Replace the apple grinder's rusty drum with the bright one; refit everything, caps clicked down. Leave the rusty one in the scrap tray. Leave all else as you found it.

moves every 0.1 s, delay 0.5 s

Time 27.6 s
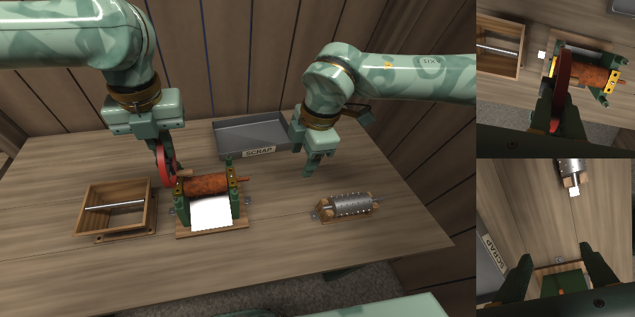C551 R531597327501600500516500401062e600535308 L456578317500600500598500518012e393517282 E492551

R460500497 L458500491
R472500498 L470500493
R487500499 L485501496
hold
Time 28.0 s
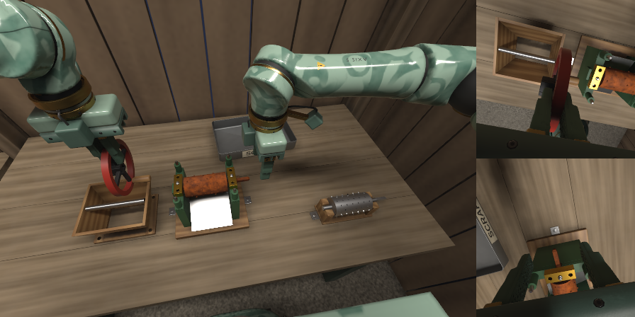C551 R507597325500600500517500401062e578536317 L432578312500600500598500518012e377521266 E492551

L500499499
hold
R500500500
hold
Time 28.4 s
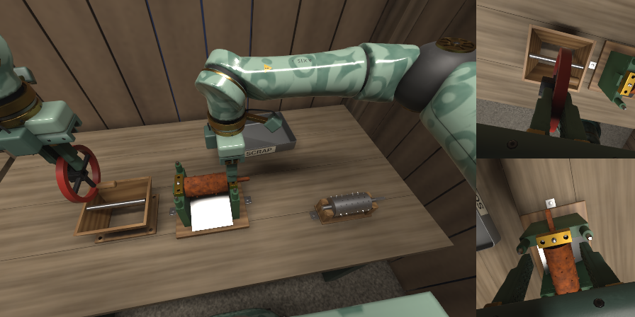C551 R494598325500600500517500401062e566537319 L419579309500600500598500518012e371524256 E492551

R502504500
R505512501499499499500
R505519501
R503523500500500500500
